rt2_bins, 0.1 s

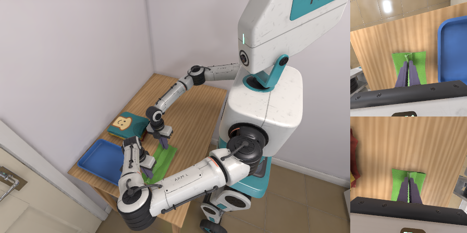R 406 88 816, -17 -1 -99, -98 -5 17, 5. L 395 274 816, -18 -1 -98, 98 5 -18, 5. Base. Camera 105 548 1662, 31 -60 -74, -90 -44 -1

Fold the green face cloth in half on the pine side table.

0 129 128 128 128 128 128 227 130 128 128 128 128 128 228 128 128 128
